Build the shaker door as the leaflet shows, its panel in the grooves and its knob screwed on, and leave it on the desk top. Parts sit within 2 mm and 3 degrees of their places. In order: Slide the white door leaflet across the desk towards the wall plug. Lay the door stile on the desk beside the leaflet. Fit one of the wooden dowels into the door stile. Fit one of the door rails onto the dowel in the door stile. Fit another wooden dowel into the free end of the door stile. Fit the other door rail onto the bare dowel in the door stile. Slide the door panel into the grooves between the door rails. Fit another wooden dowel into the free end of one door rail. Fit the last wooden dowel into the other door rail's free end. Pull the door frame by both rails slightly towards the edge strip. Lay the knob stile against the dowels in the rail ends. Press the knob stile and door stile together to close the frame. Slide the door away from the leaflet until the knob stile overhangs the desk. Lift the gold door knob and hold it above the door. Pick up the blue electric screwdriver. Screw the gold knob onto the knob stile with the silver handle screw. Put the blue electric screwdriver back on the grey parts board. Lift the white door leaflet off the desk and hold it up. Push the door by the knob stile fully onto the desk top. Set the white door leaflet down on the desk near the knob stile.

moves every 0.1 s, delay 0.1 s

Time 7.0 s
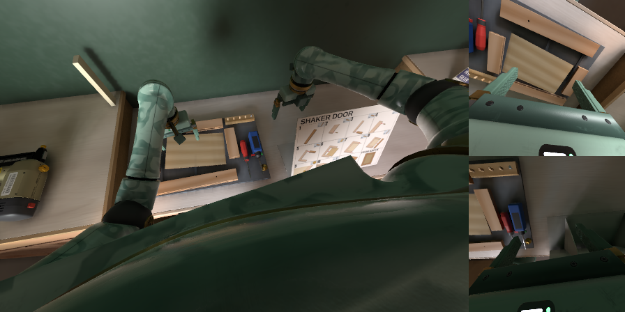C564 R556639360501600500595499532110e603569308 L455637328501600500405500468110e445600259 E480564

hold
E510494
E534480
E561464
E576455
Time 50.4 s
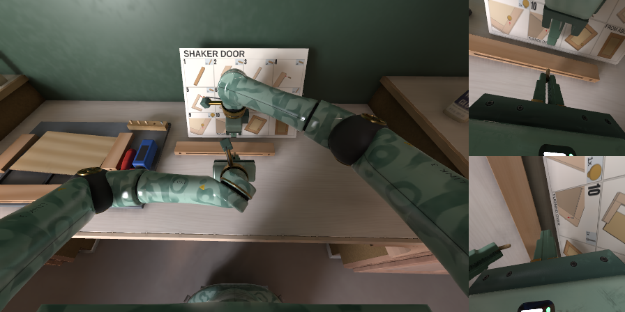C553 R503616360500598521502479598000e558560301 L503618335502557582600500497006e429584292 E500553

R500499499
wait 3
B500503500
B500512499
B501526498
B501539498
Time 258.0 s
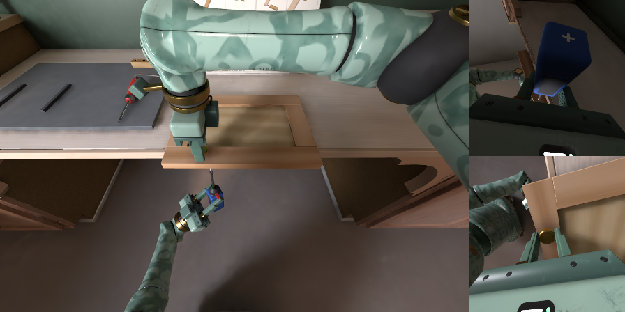C553 R484578311500600500502500600030e556524298 L489627310573446540452501588042e453614230 E500553

L501500500
hold
hold
hold
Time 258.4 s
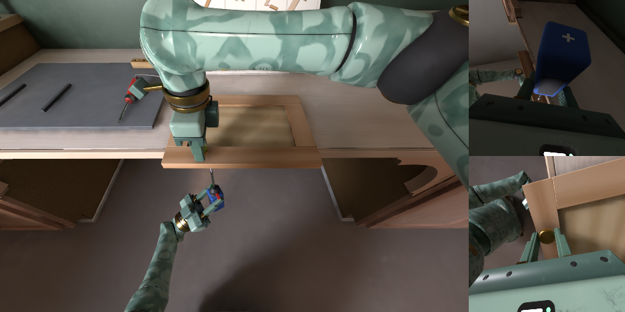C553 R484578311500600500502500600030e556524298 L490628310573445540452501588042e453614231 E500553

R500501499
R500502499
L500499500
hold
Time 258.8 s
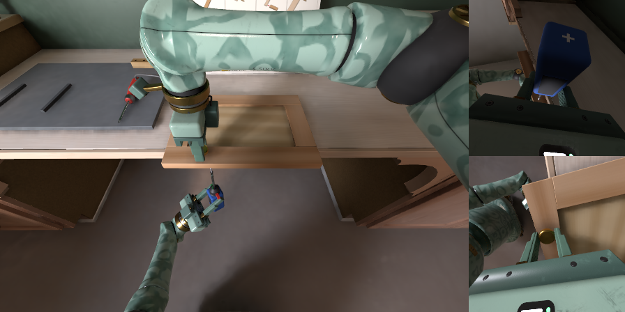C553 R484578311500600500502500600030e556524298 L490628310573446540452501588042e453614231 E500553

hold
hold
R500502499500500500510
R500501500500500500504
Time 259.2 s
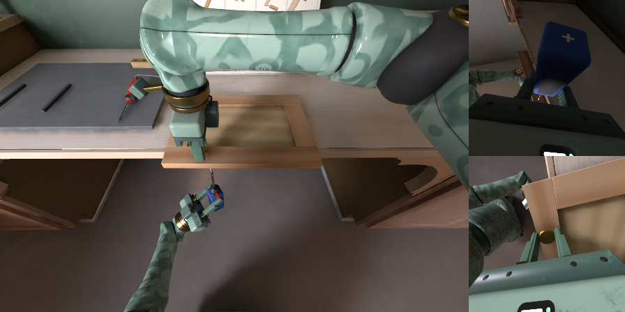C553 R484578311500600500502500600030e556524298 L490628310573446540452501588042e453614231 E500553

hold
hold
R500499499500500500465
hold
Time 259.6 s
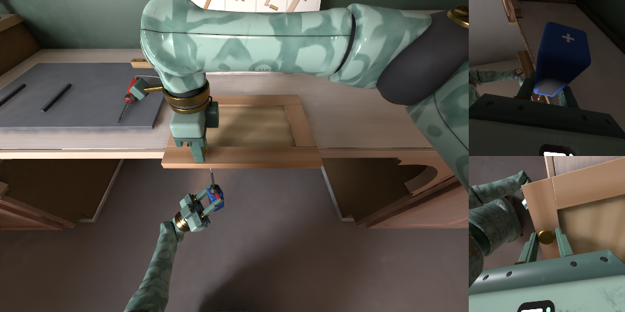C553 R484579311500600500502500600030e555524298 L490628310573446540452501588042e453614231 E500553

hold
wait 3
R500501499 L495496502
R500502499 L490493503
R500503499 L490492503
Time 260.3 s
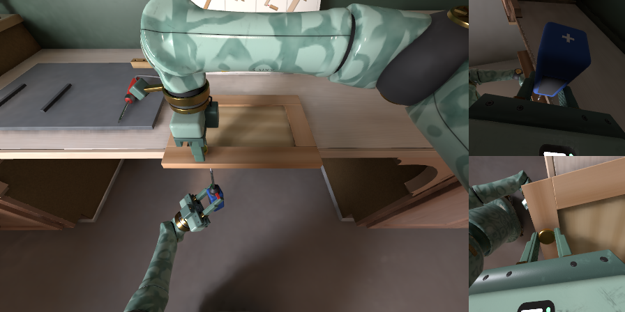C553 R484579311500600500502500600030e555524298 L489628311573446540452501588042e452614231 E500553

R500505499 L494492502
hold
hold
hold
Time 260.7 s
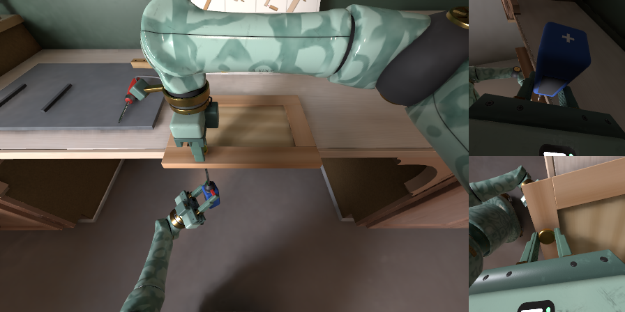C553 R484579311500600501502499600030e555524298 L486625312574446540452501588042e451614230 E500553

L500497500
L500495501
L500494501
L500494500
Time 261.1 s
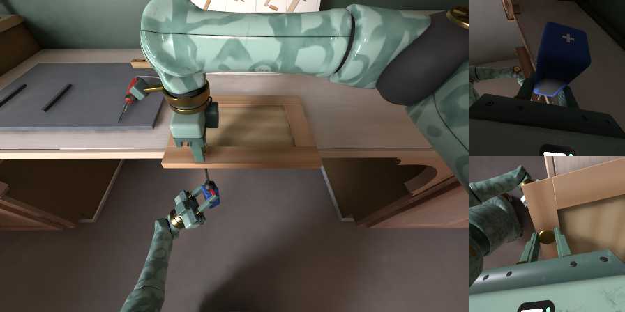C553 R484579311500600501502499600030e555524298 L486624312573446540452501588042e451614230 E500553

L500495500
hold
hold
hold
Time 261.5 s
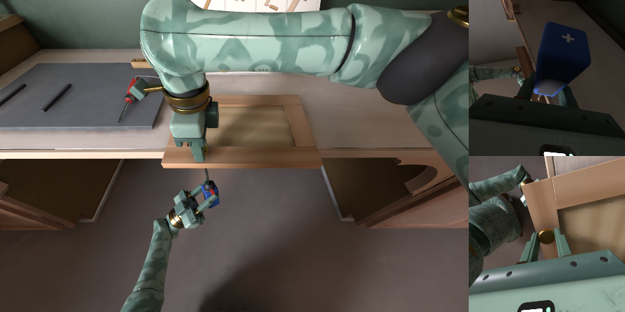C553 R484579311500600500502500600030e555524298 L486624312574446540452501588042e451614229 E500553

L501498501
L501501500
hold
L501502499
